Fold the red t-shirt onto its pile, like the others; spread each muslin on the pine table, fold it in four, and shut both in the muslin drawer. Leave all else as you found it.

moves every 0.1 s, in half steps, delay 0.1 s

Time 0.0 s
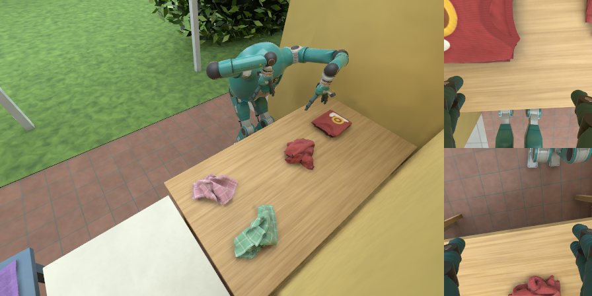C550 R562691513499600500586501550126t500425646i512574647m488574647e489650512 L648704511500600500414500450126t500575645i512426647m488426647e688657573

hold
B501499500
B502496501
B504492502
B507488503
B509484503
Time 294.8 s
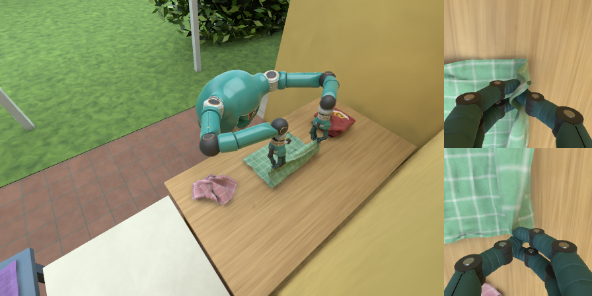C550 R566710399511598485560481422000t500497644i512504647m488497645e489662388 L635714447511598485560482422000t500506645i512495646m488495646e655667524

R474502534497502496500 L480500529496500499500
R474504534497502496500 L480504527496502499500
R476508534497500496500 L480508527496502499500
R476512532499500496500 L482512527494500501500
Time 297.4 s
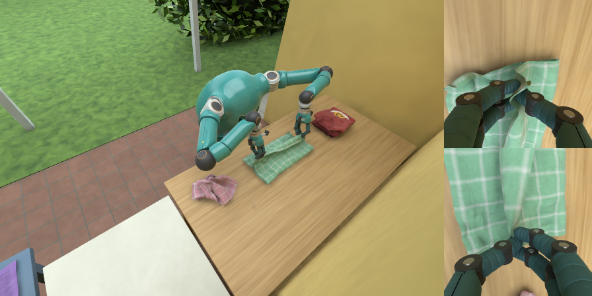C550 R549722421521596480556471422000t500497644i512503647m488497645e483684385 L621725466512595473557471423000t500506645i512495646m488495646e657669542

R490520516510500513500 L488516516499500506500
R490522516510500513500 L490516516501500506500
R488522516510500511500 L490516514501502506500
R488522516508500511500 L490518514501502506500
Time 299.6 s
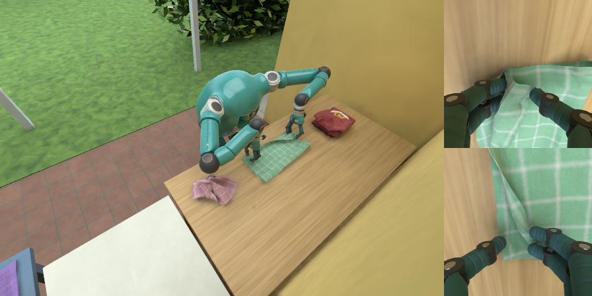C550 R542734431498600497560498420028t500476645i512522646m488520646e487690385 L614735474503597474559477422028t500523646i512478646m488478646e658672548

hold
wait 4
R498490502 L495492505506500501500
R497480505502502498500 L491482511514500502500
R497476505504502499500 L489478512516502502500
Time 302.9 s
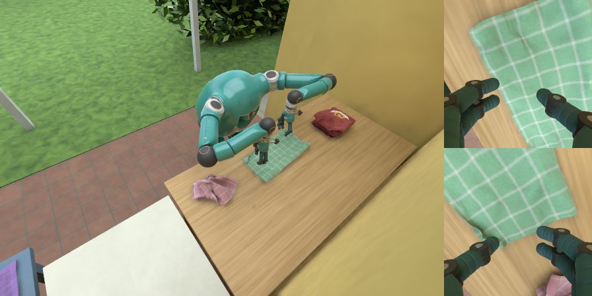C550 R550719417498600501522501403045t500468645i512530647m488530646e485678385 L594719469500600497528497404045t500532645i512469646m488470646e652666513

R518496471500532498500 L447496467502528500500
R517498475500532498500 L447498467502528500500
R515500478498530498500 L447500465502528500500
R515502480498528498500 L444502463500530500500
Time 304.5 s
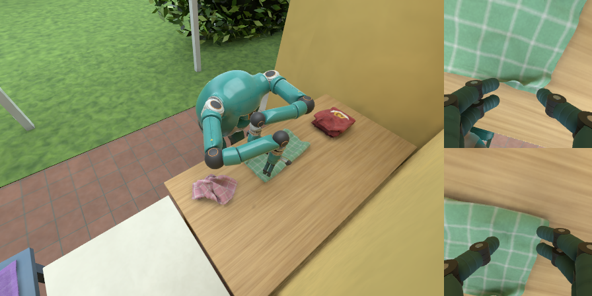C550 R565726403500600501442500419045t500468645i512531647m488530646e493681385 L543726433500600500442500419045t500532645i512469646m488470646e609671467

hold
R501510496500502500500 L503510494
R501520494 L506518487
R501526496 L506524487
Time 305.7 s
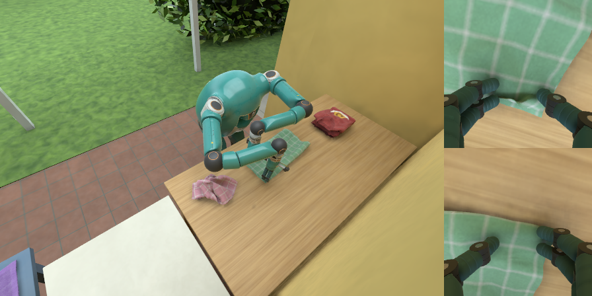C550 R565737402500600500441500419045t500468645i512531647m488530646e493686385 L544737430500600500441500419045t500532645i512469646m488469646e609677467

L500500500
hold
R500502500 L500502500
R500506500 L500506500
R500508500 L500506500
R500506500 L500506500
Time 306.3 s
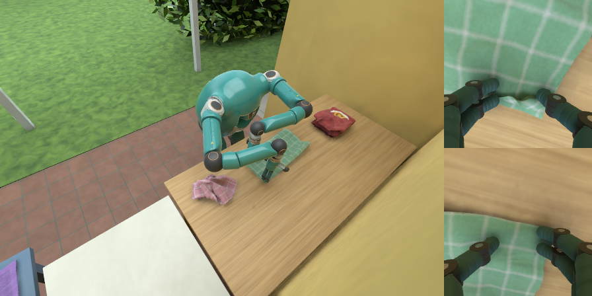C550 R565738402500600500441500419045t500468645i512531647m488530646e492686385 L544738430500600501442500419045t500532645i512469646m488469646e609678467

R500506500 L500506500
R500508500 L500508500m500500501
hold
L500506500
hold
Rm500501501
hold
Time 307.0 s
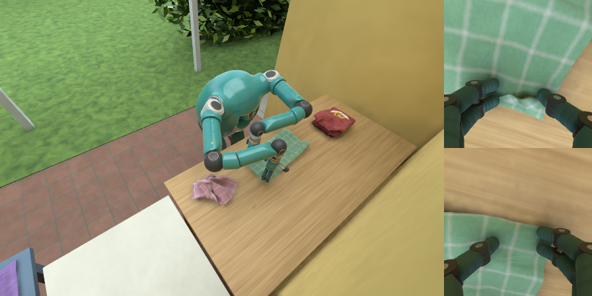C550 R565738402500600500441500419045t500468645i512530646m488530646e493687385 L544738430500600501441501419045t500532645i512470646m488470646e609678466

hold
Rt500505500i500495500m500496501 Lt500495500i500504501m500504501
hold
Rt500505500m500496500 Lt500495500i500505500m500505500
Rt500505500i500495500m500495500 Lt500495500i500506500m500505500
Rt500505500 Lt500495500i500506500m500505500
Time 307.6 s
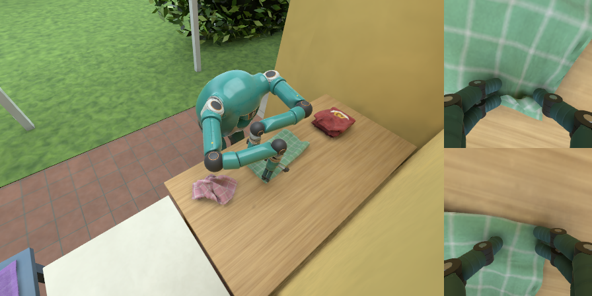C550 R565738402500600500441500419037t500473645i512526646m488528646e493687385 L544738430500600501441501419037t500527645i512473647m488472646e609678466

Rt500505500i500496500m500496500 Lt500495500i500505500
Rt500505500i500496500m500496500 Lt500495500i500505500m500504500
Rt500505500i500496500 Lt500495500i500505500m500504500
Rt500505500i500496500m500496500 L500506498t500495500i500505500
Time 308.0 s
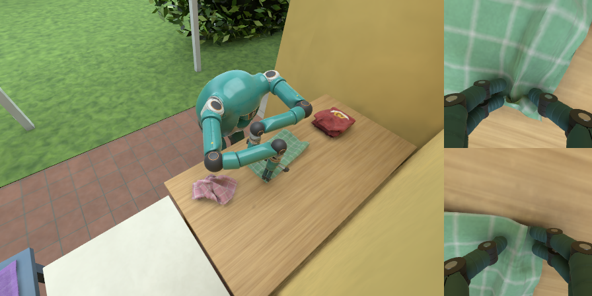C550 R565738402500600500441500419027t500479645i512522646m488524646e493687385 L544738430500600501441501419027t500521646i512479647m488476646e609678466

Rt500505500i500496500 Lt500495500i500505500m500504501
R500506500500500500500t500505500i500496500m500496501 Lt500495500i500505500m500504501
Rt500505500i500496500 Lt500495500i500505500m500504501
Rt500505500i500496500m500496500 Lt500495500i500505500m500505500
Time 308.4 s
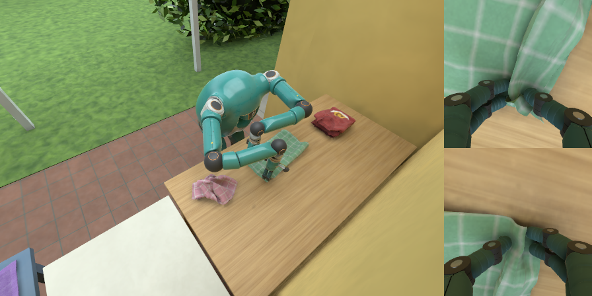C550 R565738402500600500441500419017t500484645i512517646m488520646e493687385 L544738430500600501441501419017t500515646i512483647m488480646e609678466

Rt500505500i500496500m500496500 Lt500495500i500505500m500505500
Rt500505500i500496500m500496500 Lt500494500i500506500m500505500
Rt500505500i500496500m500496500 Lt500494499m500505500
Rt500505500i500495500m500496500 Lt500499499i500506499m500505500
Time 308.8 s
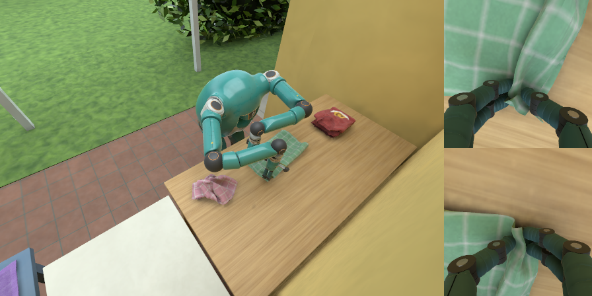C550 R565738403500600500441500419009t500489646i512514647m488517646e493687385 L544738430500600501441500419010t500512647i512488647m488483647e609678466

R498508498t500500499i500495500m500496500 Lt500499499i500507499m500501500
Rt500499500i500495500m500496500 Li500507499
Ri500494500m500495500 Li500507499
Ri500494500 Lt500493497i500505498m500504499
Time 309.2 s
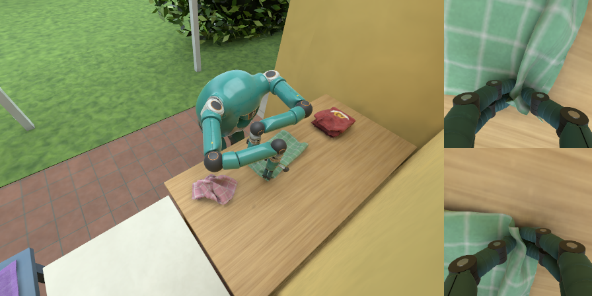C550 R565738402501600500441500419006t500489646i512511647m488514646e492687385 L544738430500600501442500419009t500513646i512491647m488484647e609678466

Ri500494500m500495500 Lt500486494i500509496m500510497
Ri500499499m500495500 Lt500480490i500514493m500515495
Rm500494500 Lt500482491i500515493m500514495
Rm500494499 Lt500483491m500513495
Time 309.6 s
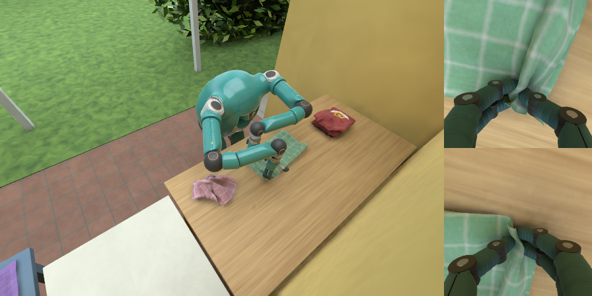C550 R565738402500600500441500419004t500488646i512508647m488511647e492687385 L544738430500600501442500419002t500508645i512493647m488487646e609678466

Rt500506497i500494498m500497498
Rt500513494i500489496m500492496
Rt500519490i500484493m500487494
Rt500520490i500484493m500487494
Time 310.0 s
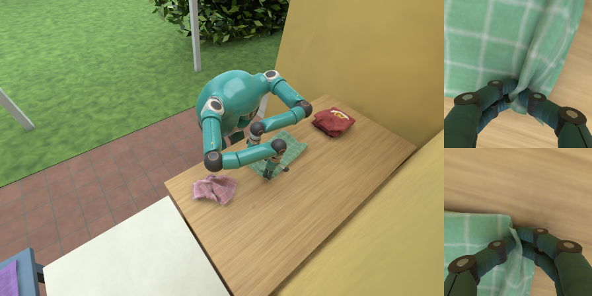C550 R565738402500600500441500419001t500489645i512507647m488508646e492687385 L544738430500600500442500419001t500508644i512493647m488488646e609678466

Rm500487494
hold
Rt500518491
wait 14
R502486500502500500500 L502486502500500498500
R504468501502500498500 L505466503502500498500
R508456503501500496500 L507458505502500498500
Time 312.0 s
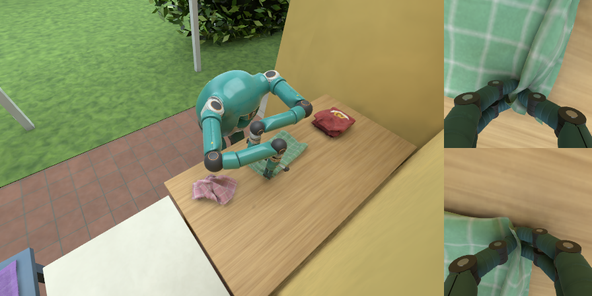C550 R565736403501600501441501419000t500491645i512506646m488507646e493686385 L545736430501600500442501419000t500506644i512493647m488489645e609677466

R511456507503500495500 L509458509503500495500
R514460510503500495500 L512460511503500495500
R516464512505500495500 L514464512503500495500
R520464515505498495500 L519466518503498494500
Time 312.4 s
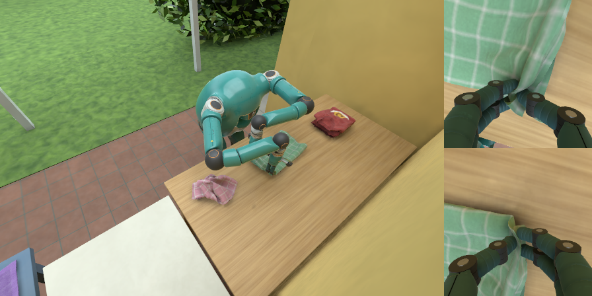C550 R567728404504600503441504419000t500491645i512506646m488507645e494683385 L547728432503600502442504419000t500506643i512493647m488490645e609672467

R525466519505498495500 L523466519503498494500
R529468522505498495500 L527468522505500495500
R532474524507500495500 L528472524505500495500
R532478524507500495500 L528478524505498493500e516466516
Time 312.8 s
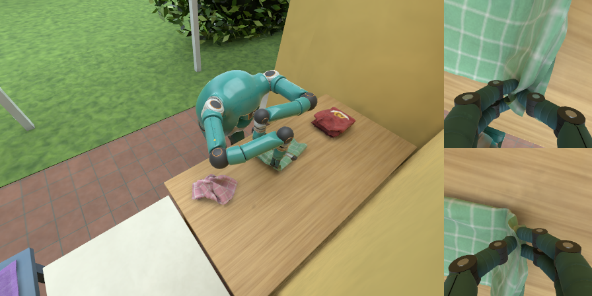C550 R573720409507599508443510419000t500491645i512506646m488507645e498681386 L552720437508600505443509419000t500506643i512493647m488490645e612667469

R532482526505498493500 L530482524505498493500e515458518
R532486526505498493500 L530486524505498493500e516472516
R532490526507500495500 L529490522505500493500e518486514
R534492526507500495500 L529494522505500493500e518488514
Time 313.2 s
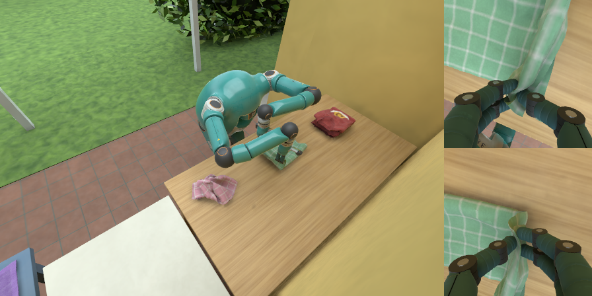C550 R580716415512599512444517419000t500491645i512506646m488507645e504680387 L558716442512599509444514418000t500506643i512493647m488490645e616660473

R534496526507498495500 L530496524505498493500e514478516
R536494527505498495500 L532494526505498493500e517468522
R536496527505500495500 L532494528505498493500e517476520
R536496527507500493500 L534496528505500493500e519488518
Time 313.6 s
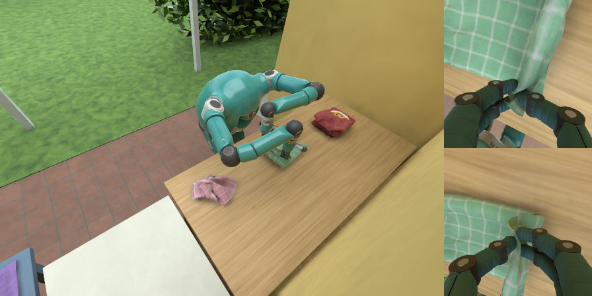C550 R588715421515597517445523419000t500491645i512506646m488507645e511681388 L565715448517598513446520418000t500506643i512493647m488490645e619656477

R536498527507498493500 L532498526505500493500e518494516
R534498526505498495500 L532498524505498493500e518494516
R534500528505500495500 L530500524505498493500e517486518
R534506526507500495500 L530506526507500495500e513478520
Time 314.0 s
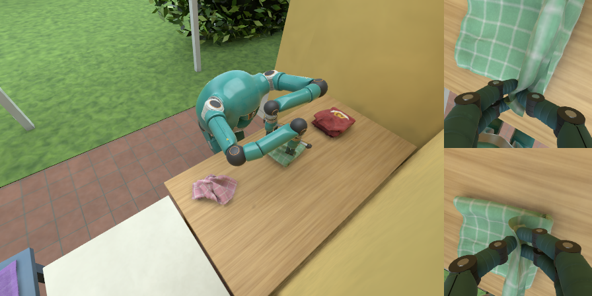C550 R595714427518596522447529420000t500491645i512506646m488507645e517682390 L572714453521596516447526419000t500506643i512493647m488490645e623654481

R532510524505498495500 L530510524505500495500e513480520
R532514526505498495500 L529514522505498495500
R532516526505500495500 L530516524505498495500
R532522524505500495500 L530520524505498495500
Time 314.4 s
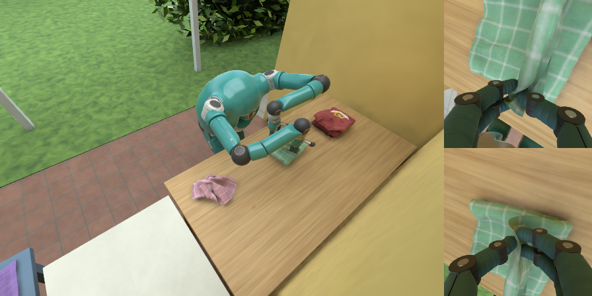C550 R602717433521594527449534421000t500491645i512506646m488507645e523684393 L579716459525595521449531420000t500506643i512493647m488490645e627650485

R532524524505498493500 L530524524505500493500
R532526524505498493500 L529526522505500493500
R528526524505500495500 L527526520505498495500
R518516514 L516516514
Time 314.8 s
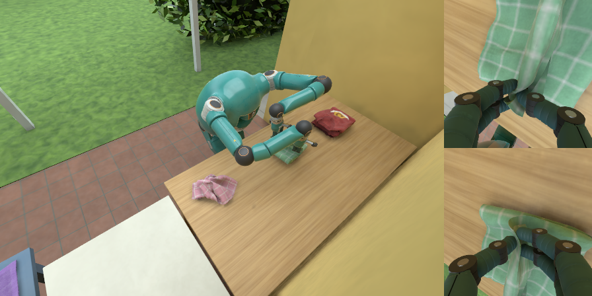C550 R609722439525592531451539422000t500491645i512506646m488507645e527688395 L585722464529593524451536421000t500506643i512493647m488490645e631653487

R507506505 L505506505
R500500500
hold
hold
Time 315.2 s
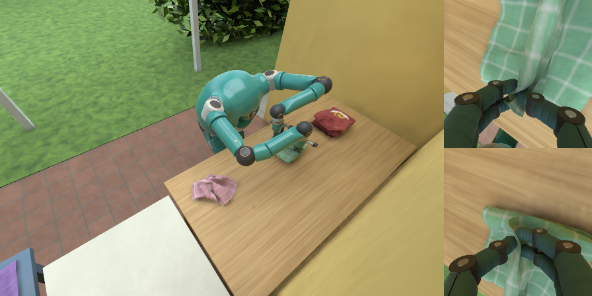C550 R610723440525592531451540423000t500491645i512506646m488507645e528690396 L586723465529592525452537421000t500506643i512493647m488490645e632654488

hold
R509508507502500498500 L507508505502500498500
R516518514506498497500 L516518512503500495500
R519524518506498497500 L520524515505498495500
R519522518505498495500 L520522513505498495500
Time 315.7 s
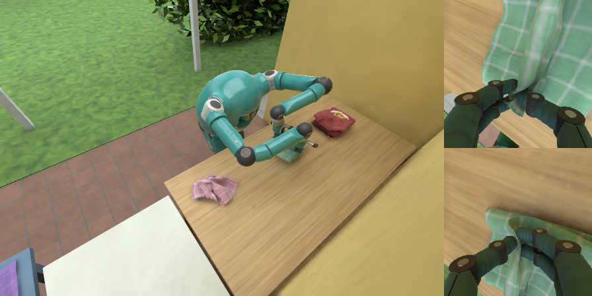C550 R613726442526590534452543423000t500491645i512506646m488507645e529691397 L589726467531591527452539421000t500506643i512493647m488490645e633655488

R518522516503498495500 L518522514503498495500
R518522516503498495500 L518522514503500495500
R519522518505500495500 L518522514503500495500
R516522516505500495500 L518520514503498495500
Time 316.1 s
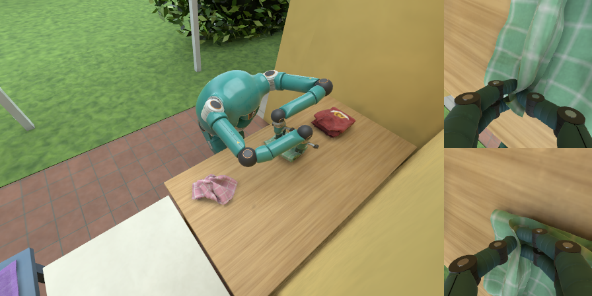C550 R617730446529588537454546424000t500491645i512506646m488507645e531695399 L593730470533589530454543422000t500505643i512493647m488490645e635658489

R510514511 L511514509504498497500
R505504503
hold
hold
hold
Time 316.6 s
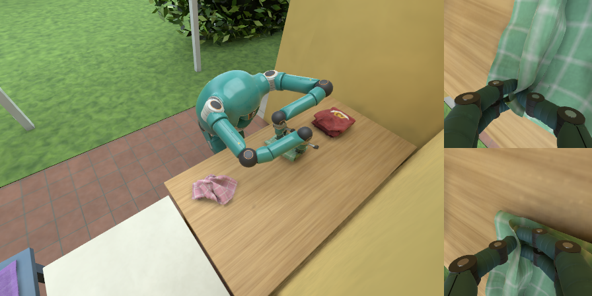C550 R619733448530587538455549425000t500491645i512506646m488507645e532698400 L595733472534588532456546423000t500505643i512493647m488490645e636660489

hold
Rt500515492i500488494m500491495 Lt500488494i500512494m500508496
Rt500504497i500499498m500500499 Lt500500499i500501498m500500499
Rt500491500i500512500m500512501 Lt500513502i500489500m500491501
Rt500486501i500516501m500515502 Lt500518502i500485500m500488501
Rt500485502i500516501m500514502 Lt500517502i500485501m500489502
Rt500492501i500508501m500507501 Lt500508501i500492501m500494501
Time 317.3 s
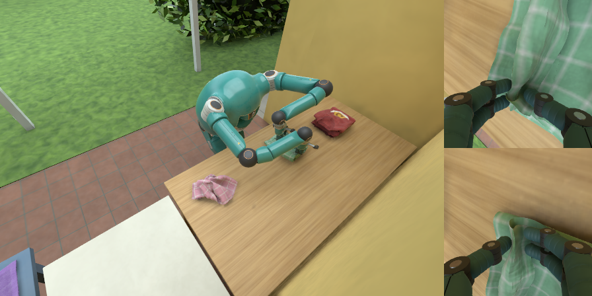C550 R619733448530587538455549425014t500484645i512515646m488516646e532698400 L595733472534588532456546423015t500516645i512485646m488483646e636660489

Ri500503500m500503500 Li500497500m500498500
hold
hold
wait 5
R506490503 L505488505
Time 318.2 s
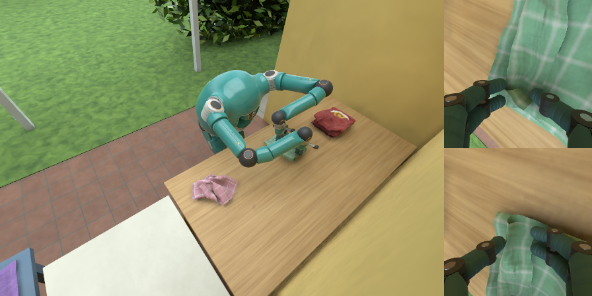C550 R619733448530587538455549425030t500476646i512523647m488523647e532698400 L595733472534588532456546423029t500524646i512478646m488477646e636660489

R511478507 L509478509
R513472508498500502500 L512472511498500502500
R511472509497498505500 L509472509496500503500
R509472507495500505500 L507472507497500505500e512476527
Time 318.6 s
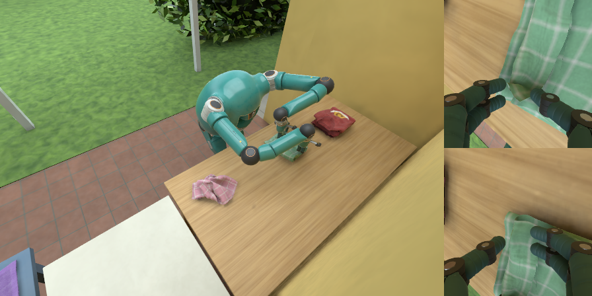C550 R621728449529588538455547425030t500476646i512523647m488523647e535695401 L596728474533589531455544422029t500524646i512478646m488477646e638658492

R507472505495500505500 L507472507495500505500
R507470505495500505500 L507472507495500505500
R509470505495500505500 L507470505495500507500
R506470501495500505500 L505470503497500506500
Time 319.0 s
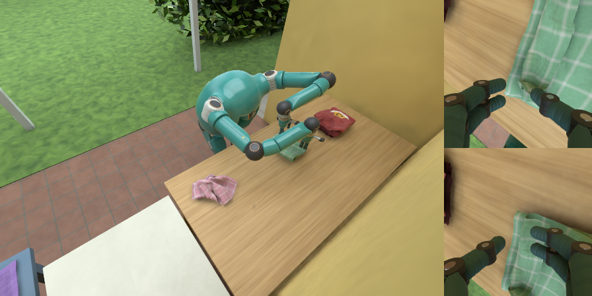C550 R622722450526590534453543423030t500476646i512523647m488523647e539689404 L598722475530591528454539421029t500524646i512478646m488477646e640653498

R504472501495500505500 L505472503497502505500
R502482502496500503500 L502482502
hold
hold
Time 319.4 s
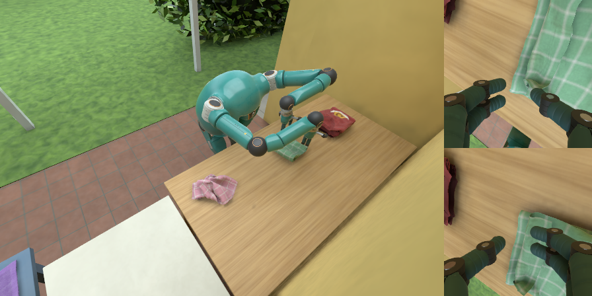C550 R623717450524592531452539421030t500476646i512523647m488523647e542684406 L598717476528593525452536420029t500524646i512478646m488477646e642651503

hold
L500500500
R498500498t500505500i500495500m500495500 L498500498t500495500i500504500m500504500
R495500493498498500500t500512500i500488500m500489500 L492502489498498502500t500489500i500511500m500511500
R492502489t500506498i500496499m500496499 L485504480t500494498i500503499m500503499
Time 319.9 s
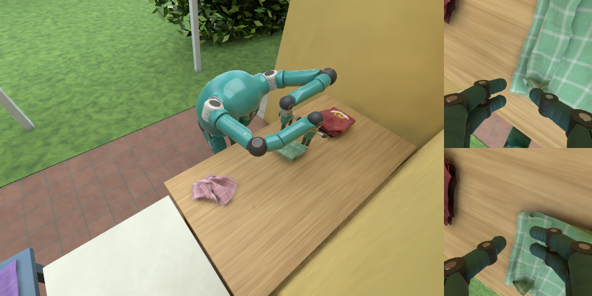C550 R623717450524592531452539421028t500477646i512522647m488522647e542684406 L598717475528593526452537420028t500523646i512478646m488478646e642651503

R492506487498498502500t500503500i500497500m500497500 L481506476500496502500t500497500i500502500m500502500
R492508487498498502500t500502499i500498499m500498499 L481506476500496502500t500496500i500504500m500504500
R492510487498498500500t500510497i500492498m500492498 L483508478i500504501m500504501
R490510487498498500500t500502500i500497500m500497500 L485512480498498502500t500497500i500504500m500504500
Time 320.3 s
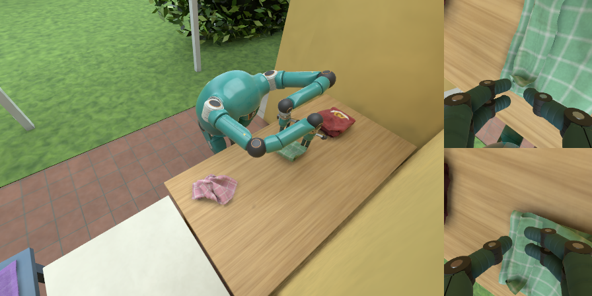C550 R621718447522593530453537420012t500485645i512515646m488515646e541684405 L594718470526593526454535419012t500514645i512485646m488485646e639652498

R490512487498498500500t500502499i500498499m500498499 L485512480t500495498i500504499m500504499
R490512489498498502500t500508497i500493498m500493498 L485512482498496502500t500488495i500509496m500509496
R491514491498498502500t500501500i500499500m500499500 L488514484t500501500i500501500m500501500
R491514491498498500500t500505498i500495499m500495499 L488516486500498502500
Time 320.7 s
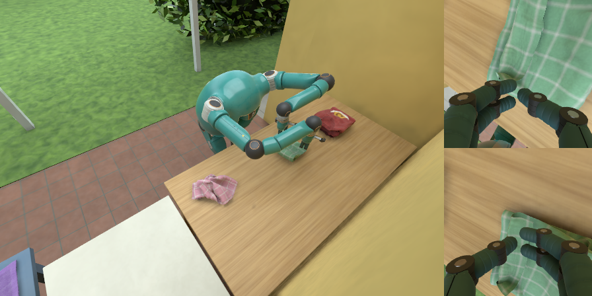C550 R619721444521593529454536419000t500493642i512509645m488509645e539686403 L591721466524594526455534417000t500506643i512492645m488492645e637654494

R491514491498498500500t500494503i500504502m500504502 L488514486500498502500
R491516493498498500500t500495503i500503502m500503502 L490514485498498502500e492504489
R491518493 L490518487498498502500t500501501e493500491
R491520493 L490520489e492510487
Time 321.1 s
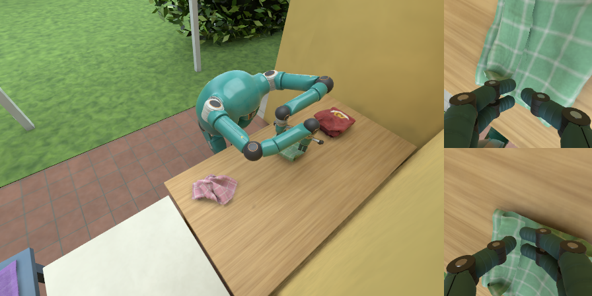C550 R617724443520594528455534417004t500489645i512510646m488510646e537687402 L589724463522594526456533417006t500512645i512489646m488489646e635655491

R489522493 L493522491e494516487
R489526493 L493524491e494516487
R491526493 L493526493e494512489
R494526497 L495526497
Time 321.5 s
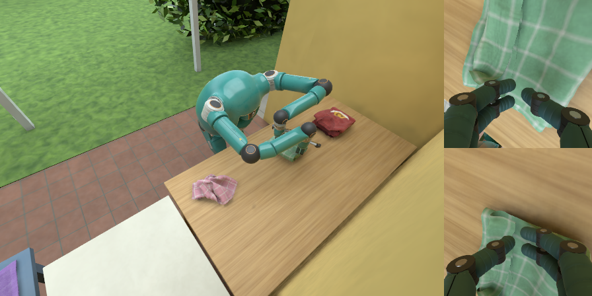C550 R615729441521594528455534417006t500488646i512511647m488511647e535690400 L587729461522594526456533417007t500513646i512489646m488489646e634658488

R500528500 L502526500
R505526503 L506526503
R507518507 L509520507
R509510509 L513510508
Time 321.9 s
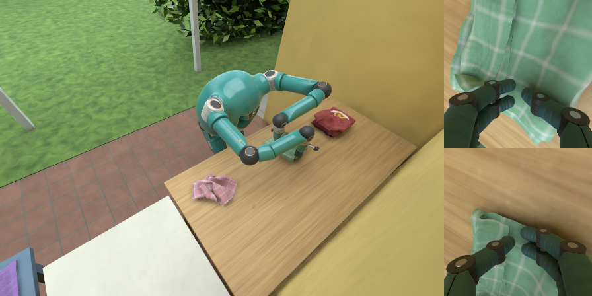C550 R615735441520594528455534417006t500488646i512511647m488511647e534693400 L587735461522594526456533417007t500513646i512489646m488489646e634661487

R512504512 L514504512
R514502516 L516502516
R519500520 L519500518
R521500519 L521500519
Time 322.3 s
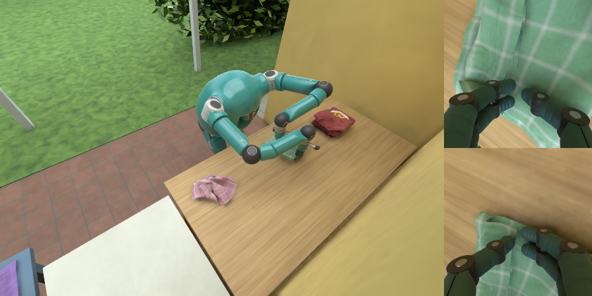C550 R618736444520594528455534417006t500488646i512511647m488511647e536694402 L591736464522594526456533417007t500513646i512489646m488489646e636662489

R523500523 L521500521
R523500521 L521500521
R514500514 L514500514
hold
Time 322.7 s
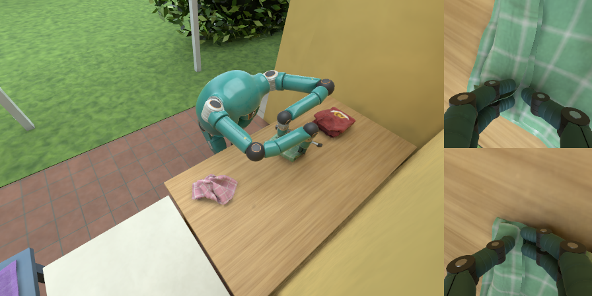C550 R622736449520594528455534417006t500488646i512511647m488511647e541693406 L595736468522594525456533416007t500513646i512489646m488489646e640662494

hold
hold
R505498505 L507500505502500498500
R510498511502500498500 L512498511503500495500
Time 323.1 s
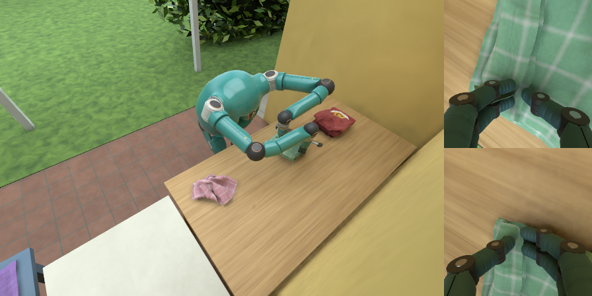C550 R622736449521594528455534417006t500488646i512511647m488511647e542693406 L595736468522594526456533417007t500513646i512489646m488489646e641662495

R512500512504500497500 L514498512503500495500
R512500512506500497500 L512500512504500497500
R514498512506500497500 L514500512506500497500
R514498512504500497500 L514500512505500495500
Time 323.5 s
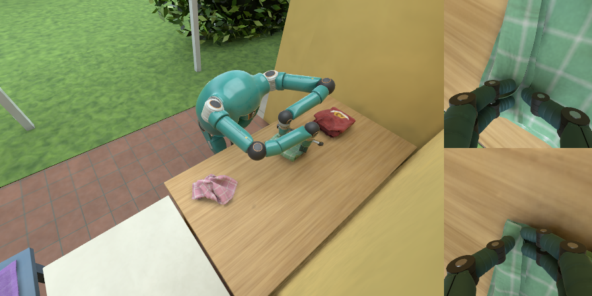C550 R625736452522593531456538418006t500488646i512511647m488511647e543694407 L598736471524593528457537418007t500513646i512489646m488489646e642661496

R512500512503500495500 L514498512505500495500
R512500511505500495500 L514498512503500495500
R512500511506500497500 L514500512503500495500
R512500511504500497500 L512500511503500495500
